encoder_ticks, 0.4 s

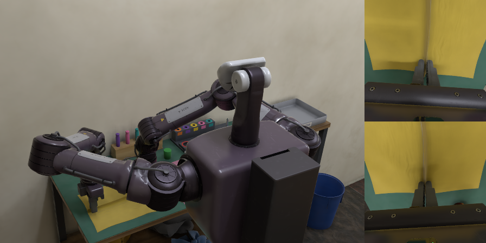R joints 105 -12 -124 73 -57 24 86, 477 90 14, 0 0 -100, 100 4 0, 3. L joints 109 54 -127 102 -66 6 48, 471 300 14, 0 0 -100, -100 -3 0, 5. Torso joints 662. Base. Camera -713 619 1038, 76 -43 -49, -47 -88 4
3238,1915,634,2884,1397,2318,3022,3,3284,2658,598,3205,1300,2116,2591,5,662,0,0,2048

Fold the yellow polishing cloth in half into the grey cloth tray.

3236,1915,633,2883,1398,2317,3021,0,3284,2658,598,3204,1300,2118,2591,13,662,0,0,2048
